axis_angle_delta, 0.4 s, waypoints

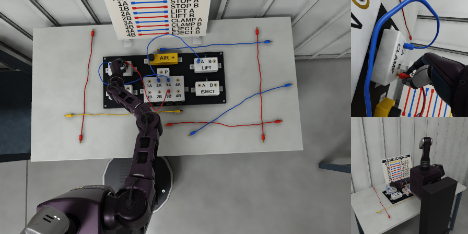R 653 -67 932, 56 -55 -61, 71 71 1, 3, tips 13 27 105, 14 49 106, 6 38 53, -8 36 47, -18 36 42. Base. Camera 255 -300 2113, 11 0 -99, -4 -100 -1

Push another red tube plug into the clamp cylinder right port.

position: -0.1 -0.1 -0.9; rotation: 0.33 0.95 0.01 0.3; gripper: 0.0; thumb: 0.4 2.4 -1.0; index: 0.4 -2.4 -1.1; ring: 0.0 0.0 0.0; little: 0.0 0.0 0.0
base: 0.0 0.0 0.0
